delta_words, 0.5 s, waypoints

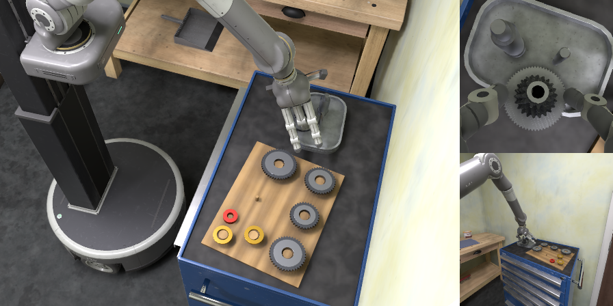R 216 1138 878, 39 92 6, 4 5 -100, 62, tips 0 -43 176, 30 125 157, 0 41 178, -30 125 157. Base. Camera 1210, 0 84 54, 100 0 0

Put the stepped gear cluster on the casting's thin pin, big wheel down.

R left 3 down 15 near 1 tipaway 1 ccw 5 open 1t500500500i500500500m500500500r500500500 B500500500
